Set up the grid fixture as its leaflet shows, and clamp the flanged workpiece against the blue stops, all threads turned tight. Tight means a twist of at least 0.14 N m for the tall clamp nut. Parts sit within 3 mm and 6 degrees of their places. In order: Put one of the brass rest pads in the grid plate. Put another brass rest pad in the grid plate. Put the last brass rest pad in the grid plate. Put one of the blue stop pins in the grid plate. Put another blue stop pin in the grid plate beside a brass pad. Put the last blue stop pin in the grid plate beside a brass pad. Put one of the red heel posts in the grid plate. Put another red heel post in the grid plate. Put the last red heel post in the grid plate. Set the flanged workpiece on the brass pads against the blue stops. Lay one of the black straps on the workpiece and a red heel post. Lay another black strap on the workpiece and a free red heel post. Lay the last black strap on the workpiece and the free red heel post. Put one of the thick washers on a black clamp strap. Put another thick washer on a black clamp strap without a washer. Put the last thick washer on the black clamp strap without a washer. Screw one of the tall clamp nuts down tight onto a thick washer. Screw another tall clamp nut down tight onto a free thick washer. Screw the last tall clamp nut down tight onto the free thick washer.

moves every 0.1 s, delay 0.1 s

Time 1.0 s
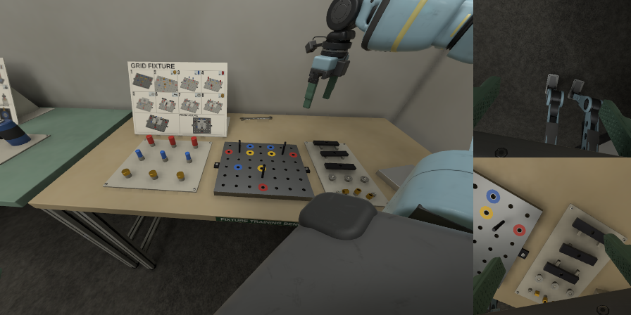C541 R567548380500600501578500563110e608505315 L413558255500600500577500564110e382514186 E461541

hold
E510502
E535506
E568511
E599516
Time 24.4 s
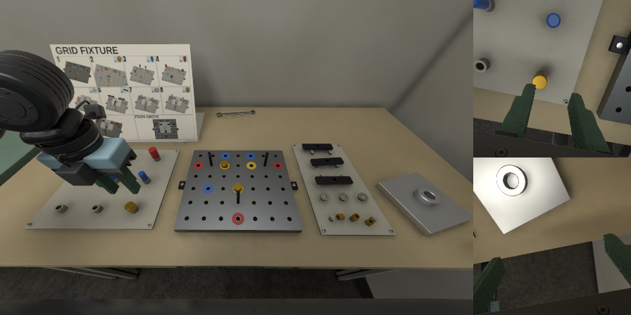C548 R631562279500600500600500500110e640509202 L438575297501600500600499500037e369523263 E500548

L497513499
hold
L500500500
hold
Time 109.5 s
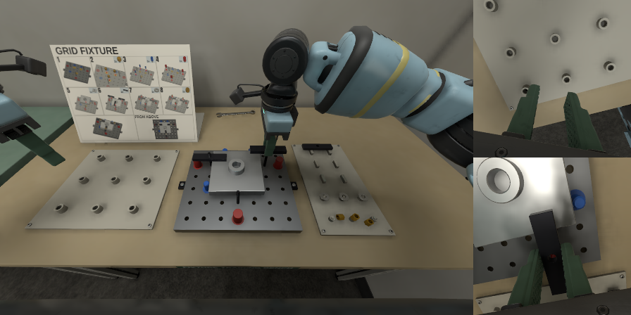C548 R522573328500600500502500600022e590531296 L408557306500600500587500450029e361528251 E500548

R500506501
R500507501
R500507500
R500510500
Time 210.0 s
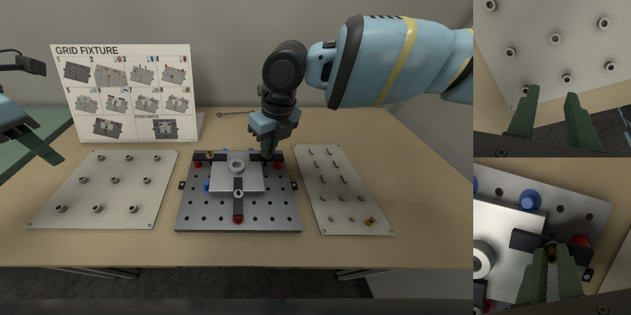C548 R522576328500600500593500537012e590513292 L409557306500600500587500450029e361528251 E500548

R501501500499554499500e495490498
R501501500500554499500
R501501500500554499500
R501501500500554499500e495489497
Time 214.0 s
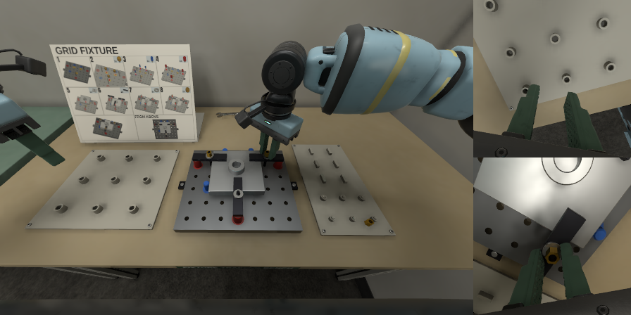C548 R522577328500600500424500565020e591521294 L408557306500600500587500450029e361528251 E500548

R500500500500446501500
R500500500500446500500e500505501
R500500500500445500500
R500500500500458501500e499502501
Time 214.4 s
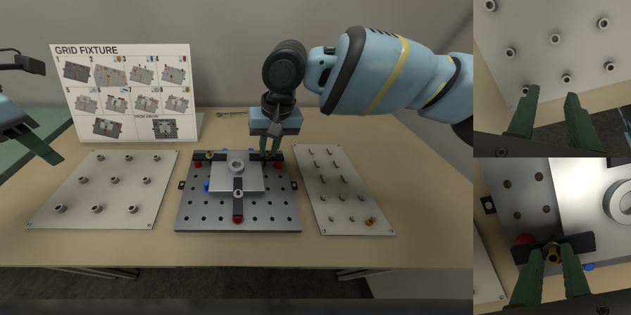C548 R522576328500600500400500490020e591523294 L408557306500600500587500450029e361528251 E500548

R500501500500479501500
hold
hold
hold
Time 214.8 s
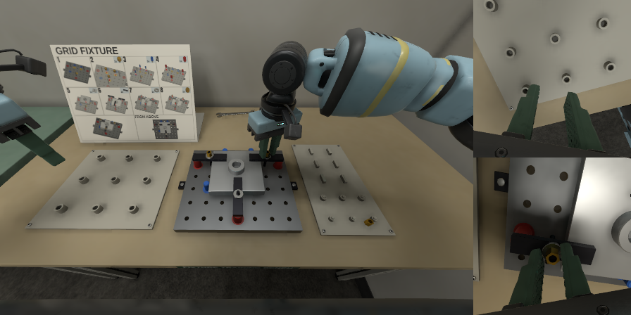C548 R522577328500600500407500463020e591524295 L408557306500600500587500450029e361528251 E500548

R500499500500501500480
hold
R500500500500500500500
hold
R500500500500512500500
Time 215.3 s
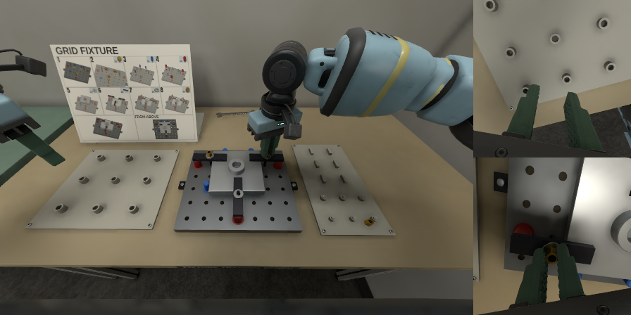C548 R522577328500600500407500463012e591524295 L408557306500600500587500450029e361528251 E500548

R500500500500533499500
R500500500500549499500e499494499
R500500500500554499500
R501500500500554499500
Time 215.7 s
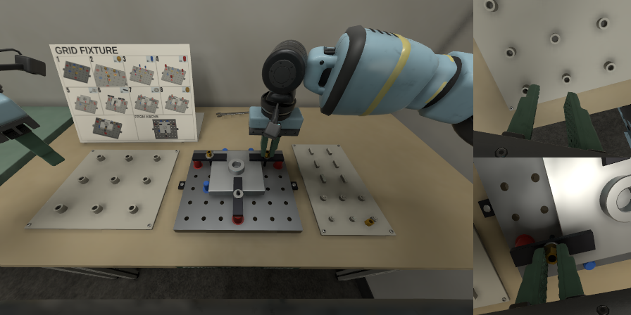C548 R522576328500600500401500514012e591523294 L408557306500600500587500450029e361528251 E500548

R501500500500554499500e499493499
R501501500500554499500
R501501500500554499500e500492498
R501501500500555499500
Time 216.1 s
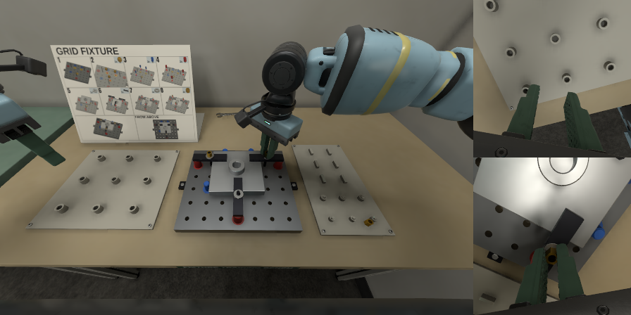C548 R522577328500600500442500581012e591521294 L409557306500600500587500450029e361528251 E500548

R501501500499554499500e497492499
R501501500499554499500
R501501500499554499500
R501501500500554499500e498491498
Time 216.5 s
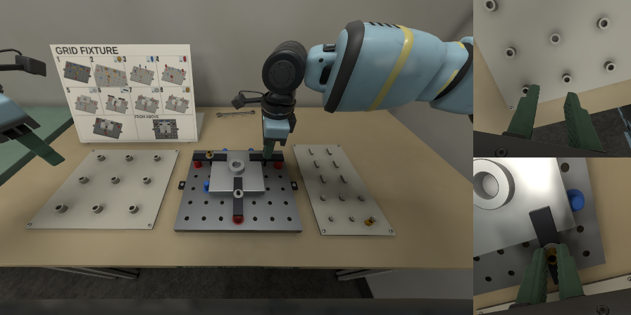C548 R522577328499600500518500598012e591518293 L408557306500600500587500450029e361528251 E500548

R501501500500554499500
R501501500499555499500
R501501500499554499500e497491498
R501501499499554499500
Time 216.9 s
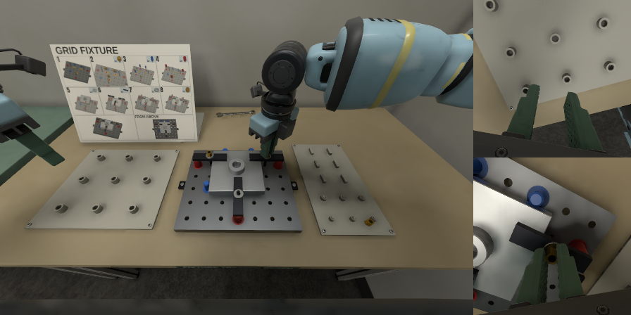C548 R522577328500600500584500555012e590515293 L409557306500600500587500450029e361528251 E500548

R501501499500554499500
R501501499500554499500e497489497
R501501499499554499500
R501501499499554499500
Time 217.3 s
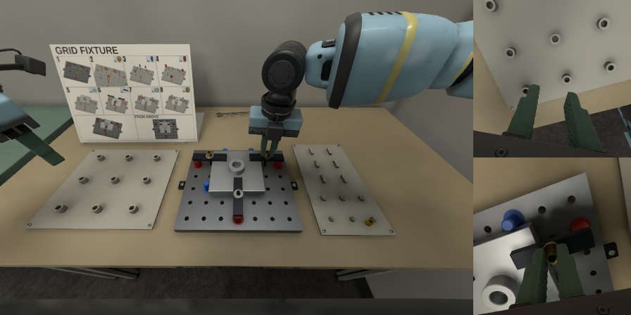C548 R522577328500600500597501477012e589511292 L409557306500600500587500450029e361528251 E500548

R501501499500554499500e495489497
R501501499500554499500
R501501499499554499500e494487496
R501501500499554499500
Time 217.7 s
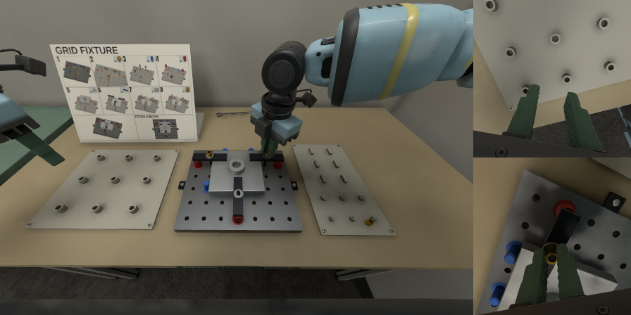C548 R522577328499600500551501414012e588506290 L409557306500600500587500450029e361528251 E500548

R501501500500555499500
R501501500500542499500
R501501500500521499500
hold
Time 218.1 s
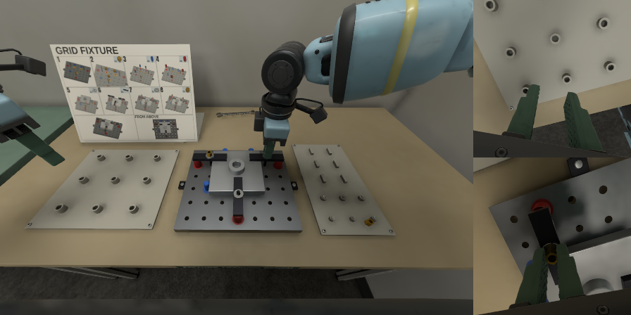C548 R522577328499600500487500401012e586502289 L409557306500600500587500450029e361528251 E500548

hold
R501501500500499499510
R501501500500499499508
hold
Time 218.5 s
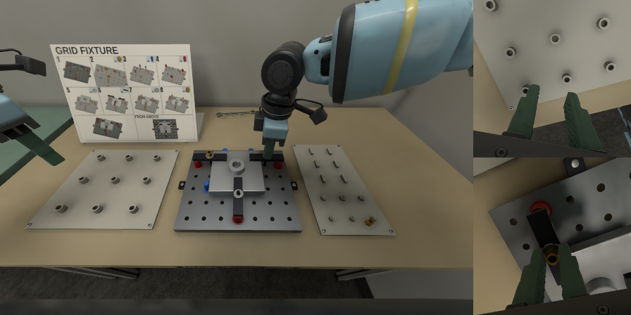C548 R522577328500600500485500401022e585502289 L408557306500600500587500450029e361528251 E500548

R499500500500500500500
R499500500500496500500e499498499
R500500500500478501500e501502501
R500499500500458501500
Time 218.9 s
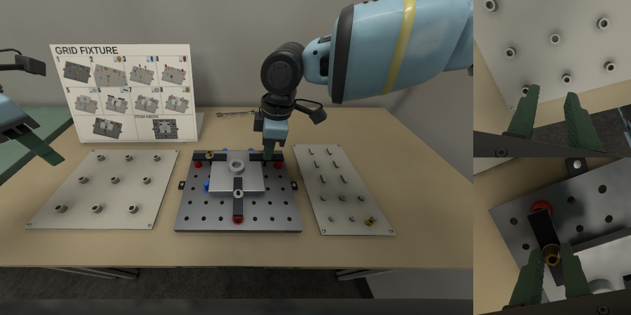C548 R522577328500600500491500400020e585501289 L408557306500600500587500450029e361528251 E500548

R500500500500448500500
R500500500500446500500e505512504
R500500500500446500500
R500500500500446501500e504510503
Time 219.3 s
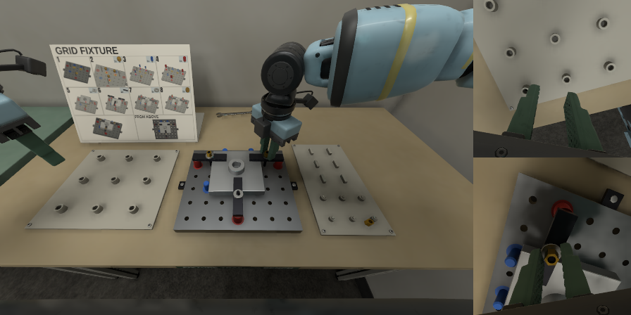C548 R522577328500600500562500422020e587506290 L408557306500600500587500450029e361528251 E500548

R500501500499445501500
R500500500500446500500e502509503
R500500500500446500500
R500499500500446500500e502507502
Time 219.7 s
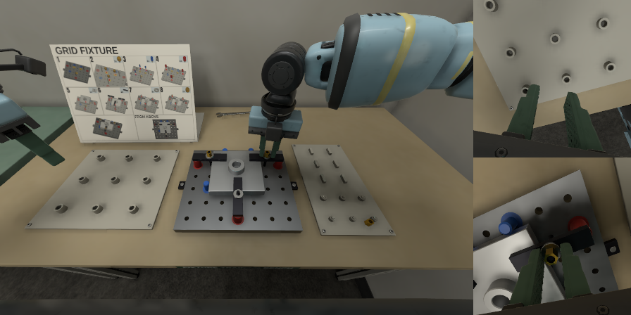C548 R522577328500600500600500491020e589511292 L408557306500600500587500450029e361528251 E500548

R500500500500446501500
R499500500500446501500
R500501500500447500500e501508502
R500500500500446500500
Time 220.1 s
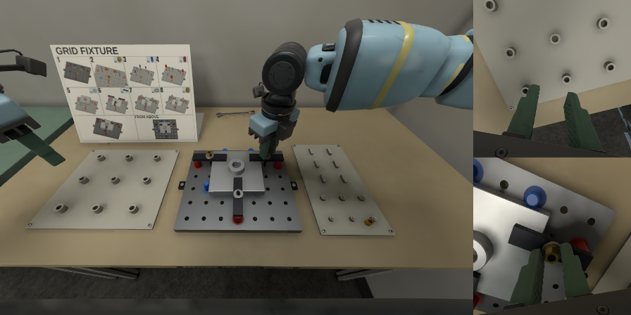C548 R522577328500600500576500565020e590515293 L408557306500600500587500450029e361528251 E500548

R500500500500445500500e502506501
R500500500500445500500
R500500500500446501500e502506501
R500501500500446501500
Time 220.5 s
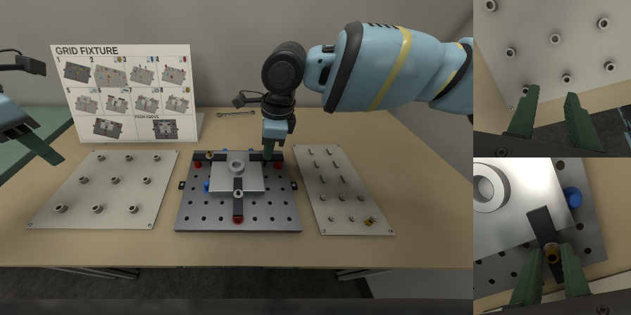C548 R522577328500600500505500600020e590518293 L408557306500600500587500450029e361528251 E500548

R500500500500446500500
R500500500500446500500e501506501
R500500500500446501500
R500500500500446501500e500504501
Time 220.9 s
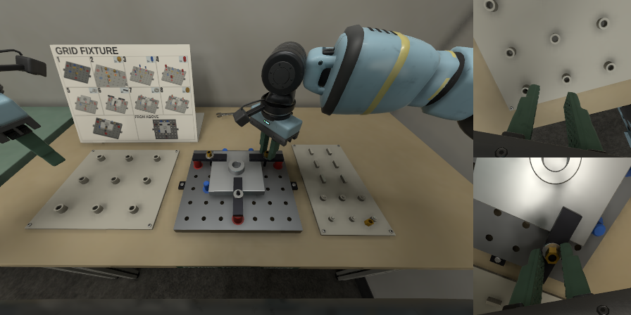C548 R522577328500600500431500573020e591521294 L408557306500600500587500450029e361528251 E500548

R500500500500446500500
R500499500501446500500
R500500500500446501500e500505501
R500501500500450501500
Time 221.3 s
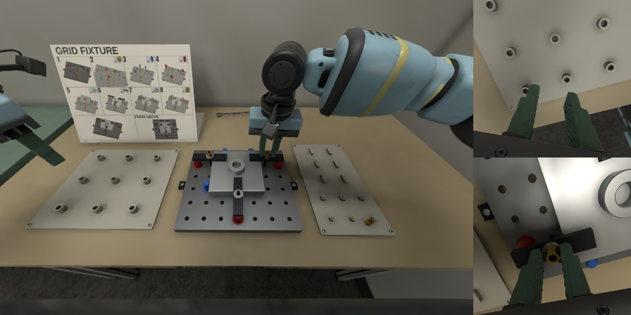C548 R522577328500600500400500501020e591524295 L408557306500600500587500450029e361528251 E500548

R500500500500468500500
R500500500
hold
hold
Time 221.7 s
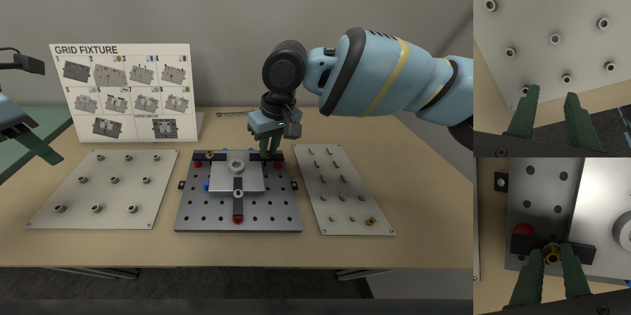C548 R522577328500600500407500463020e591525295 L408557306500600500587500450029e361528251 E500548

R500500500500500500480
hold
hold
hold
R500500500500504500500
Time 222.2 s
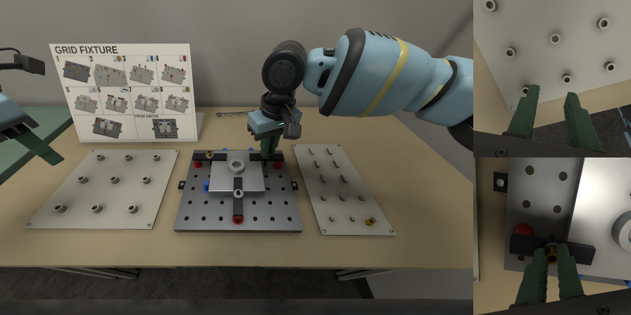C548 R522577328500600500407500463012e591525295 L408557306500600500587500450029e361528251 E500548

R500500500500522500500e500495499
R500500500500542500500
R500500500500551500500
R501500500500553499500e500495499
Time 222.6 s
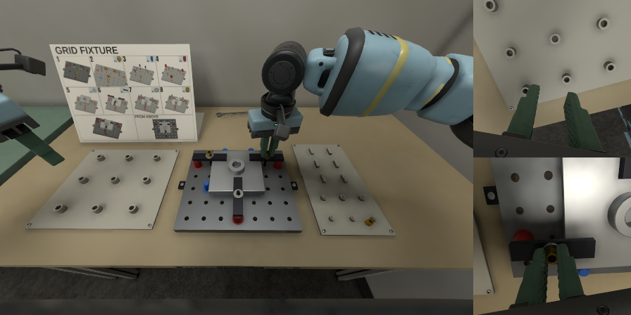C548 R522577328500600500400500494012e591524295 L409557306500600500587500450029e361528251 E500548

R501500500500554499500
R501500500500553499500e498492499
R501500500500553499500
R501500500500553499500
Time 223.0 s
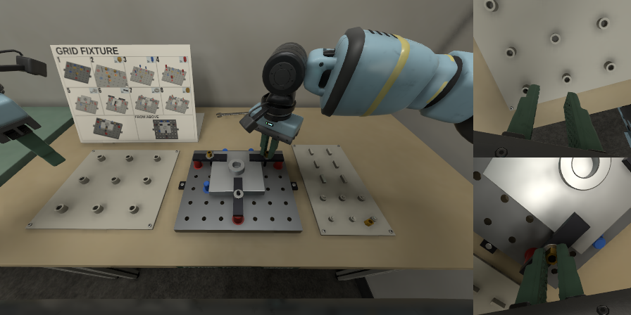C548 R522577328499600500426499567012e591522294 L408557306500600500587500450029e361528251 E500548

R501500500499553499500e498493499
R501500500499553499500
R501500500500553499500e498490498
R501500500500554499500
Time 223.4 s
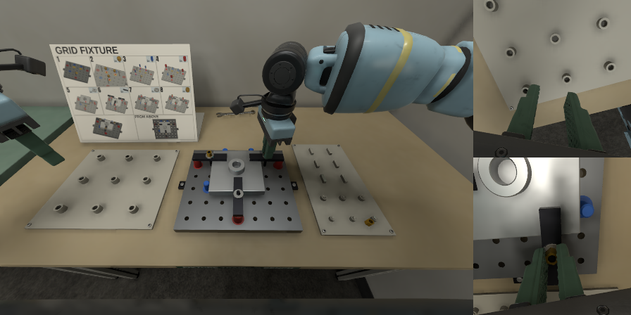C548 R522577328499600500495500600012e591519294 L408557306500600500587500450029e361528251 E500548

R501500500499554499500
R501500500499553499500e497493499
R501500500499553499500
R501500500499553499500e497491498
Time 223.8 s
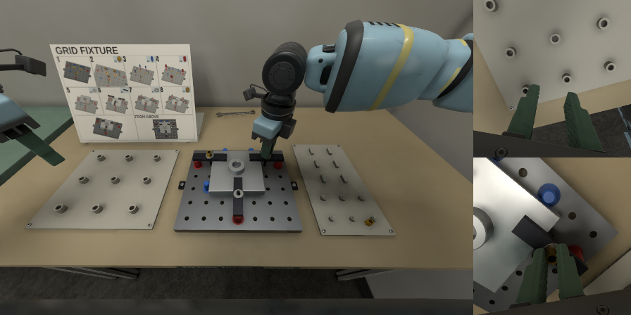C548 R522577328499600500568500573012e590516293 L409557306500600500587500450029e361528251 E500548

R501500500499553499500
R501500499500553499500e497488497
R501500499500553499500
R501500499500552499500
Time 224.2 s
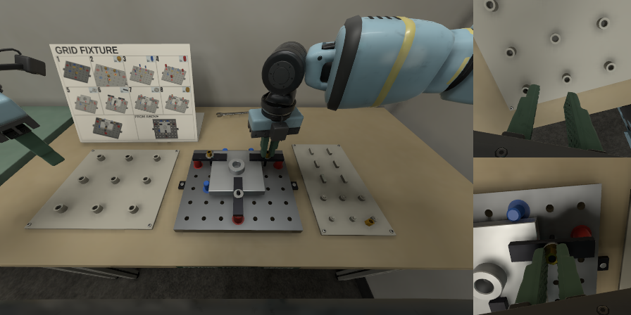C548 R522577328500600500600500504012e589512292 L409557306500600500587500450029e361528251 E500548

R501500500499547499500e496492498
R501500500499540499500
R501500500500534499500
R501500500500529499500e496492498
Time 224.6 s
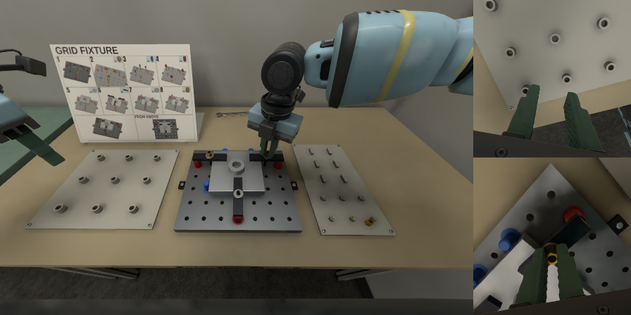C548 R522577328500600500576500435012e588508291 L408557306500600500587500450029e361528251 E500548

R501500500500524500500
R501500500500520500500
R501500500500512500500
R500500499500505499500
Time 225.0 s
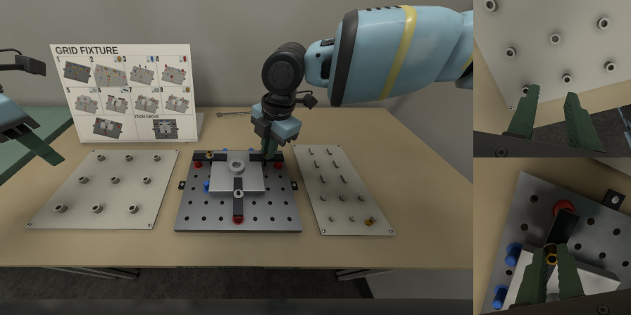C548 R522577328499600500553500415013e588506290 L409557306500600500587500450029e361528251 E500548

hold
hold
R500500499500501500513
hold
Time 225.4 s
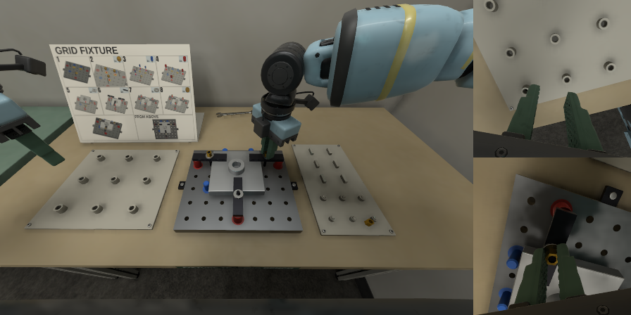C548 R522577328500600500550500413013e587506290 L408557306500600500587500450029e361528251 E500548

hold
hold
R500499501500499500500
R500493501500496500500
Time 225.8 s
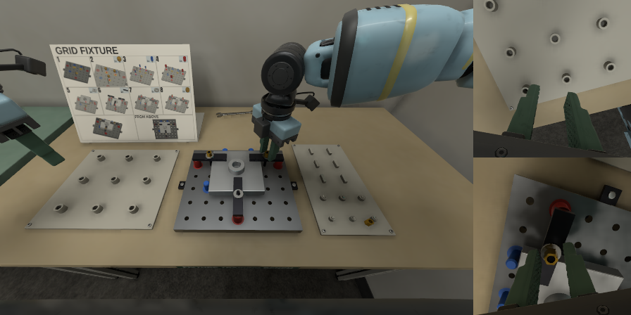C548 R522577328500600500549500413026e587506290 L408557306500600500587500450029e361528251 E500548

R501486499500491500500
R504485497500479500500
R509489494500467500500e512500496
R517495488500460500500e520502493
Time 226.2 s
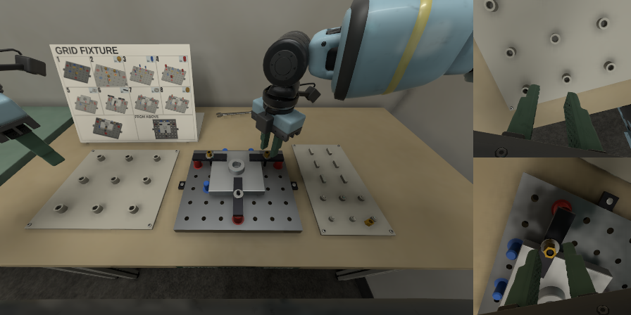C548 R523573327500600500563500422026e589505290 L408557306500600500587500450029e361528251 E500548

R524497483500458501500e528505490
R529499479499457501500e533507487
R531500478499457500500e534507485
R531500477500457500500e534509483
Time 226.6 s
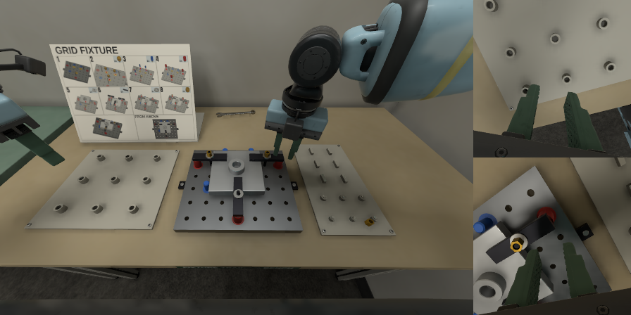C548 R532571321499600500596501473026e600507285 L408557306500600500587500450029e361528251 E500548

R531500477500457500500e533509481
R532500477500456500500e532510479
R531500477500457500500e531511478
R531500477499457500500e531512476
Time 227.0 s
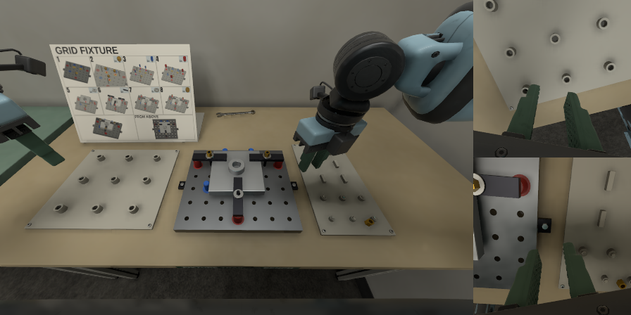C548 R545571311500600501593500536026e615511277 L408557306500600500587500450029e361528251 E500548

R531500478499457500500e529513475
R531500477499457500500e529514472
R531500477500457500500e526515471
R532500477500456500500e525515468
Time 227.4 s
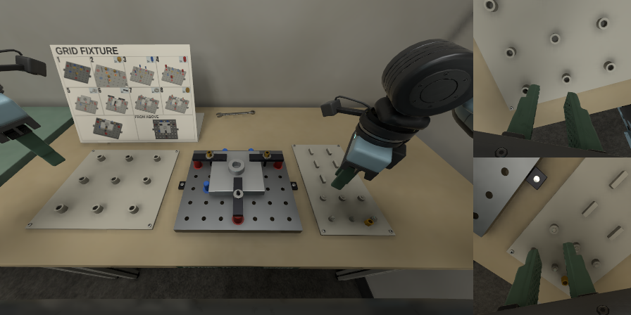C548 R559571301500600500553500585026e628517265 L408557306500600500587500450029e361528251 E500548

R531500478500457500500e523515467
R529502479500457500500e520514467
R526506481500459500500
R519516486500469500500
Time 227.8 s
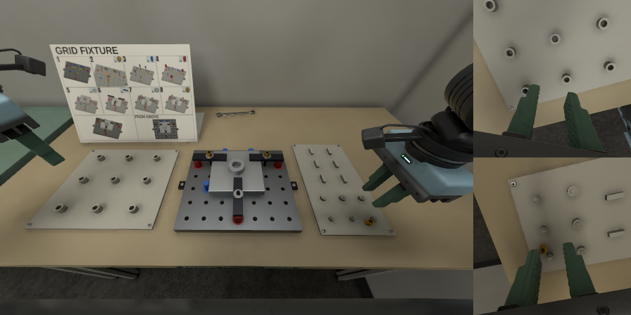C548 R572571291499600500491500600026e638523251 L408557306500600500587500450029e361528251 E500548

R512524491500480500500
R506526496499489499500
R502522499500494500500
R499513500500497500500
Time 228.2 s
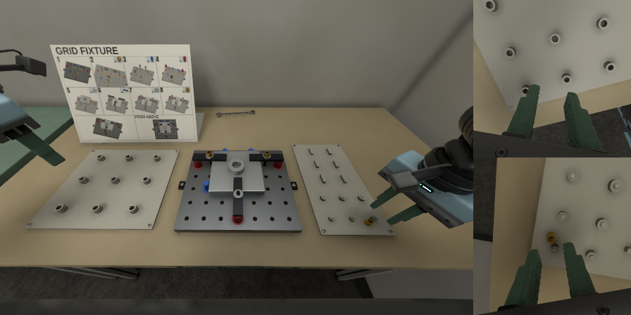C548 R578581287500600500458500591026e642531243 L408557306500600500587500450029e361528251 E500548

hold
R500500500
hold
R500501500500501500495
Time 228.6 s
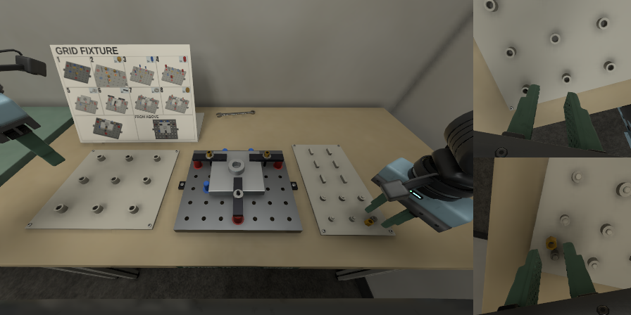C548 R578584287500600500456500590026e642531244 L408557306500600500587500450029e361528251 E500548

R501507500500503500500
R501513500500506500500
R501515500500506500500
R500513499500504500500
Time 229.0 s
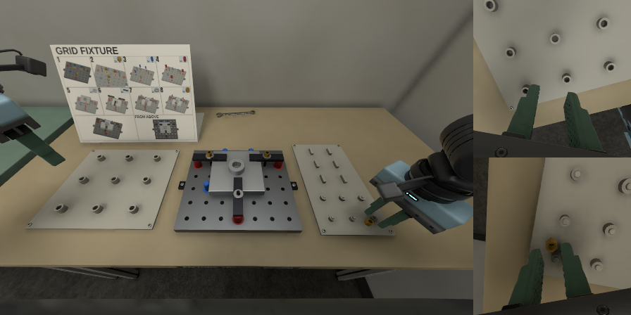C548 R578587287500600500460500592021e642532243 L408557306500600500587500450029e361528251 E500548

R500512499
R500510500
hold
R500501500
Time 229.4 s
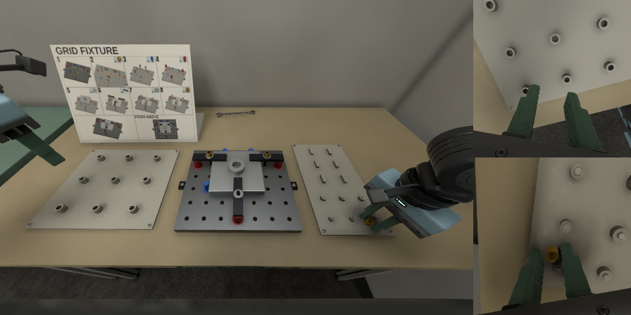C548 R579592287500600500464500593021e642534243 L408557306500600500587500450029e361528251 E500548

hold
hold
R500500500500500500479
hold
hold
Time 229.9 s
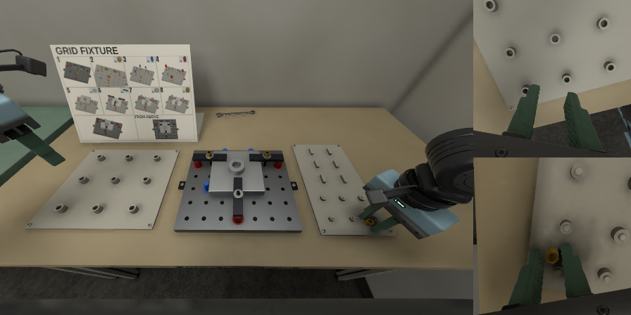C548 R579592287500600500464500593015e642534243 L408557306500600500587500450029e361528251 E500548

hold
R500495500500499500500
R500485500500498500500
R500474500500494500500
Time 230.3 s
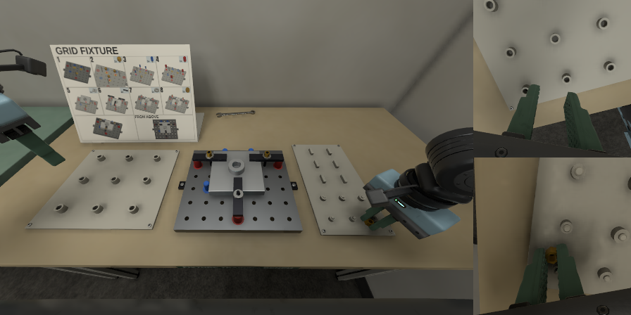C548 R578591287500600500463500593012e642534243 L408557306500600500587500450029e361528251 E500548

R500464500500489500500
R496460501500482500500e496484505
R487463502500476500500e492480514
R474473504500469500500e486478526
